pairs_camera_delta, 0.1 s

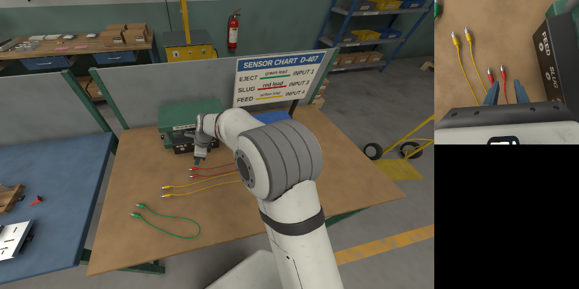R -93 67 735, -25 63 73, -3 -76 65, 32. Base. Head 61 49. Camera 679, 0 -65 -76

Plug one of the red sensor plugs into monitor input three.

position x=-14 y=+5 z=+14 rotation rx=+0.0 ry=-4.3 rz=-3.5 | base forward=+0 left=+0 turn_left=+0.0 | head pan=-0.1 tilt=+0.0
